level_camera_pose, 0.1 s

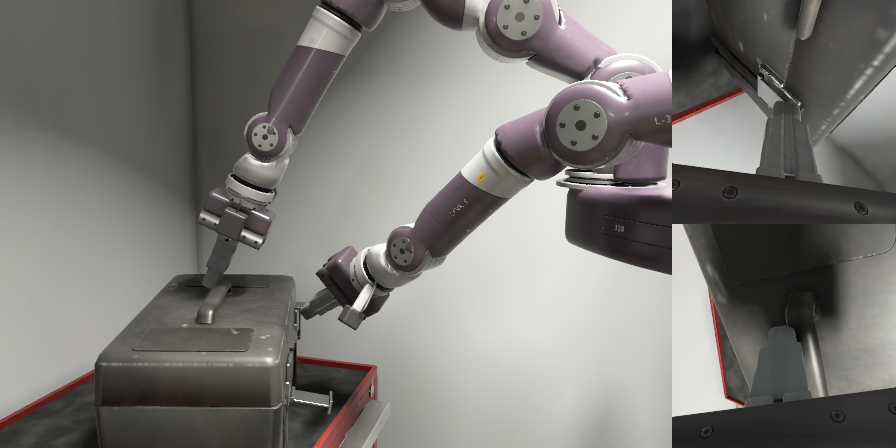R -178 225 914, -40 91 6, 91 40 -4, 0. L -37 284 960, -65 53 54, -62 -78 2, 0. Camera 433, 0 16 99, 100 0 0
R455556479460591506591540496000 L491571490435553554438422502000

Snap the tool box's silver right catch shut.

R459560478466594505594534495001 L490572491435553555438422503000
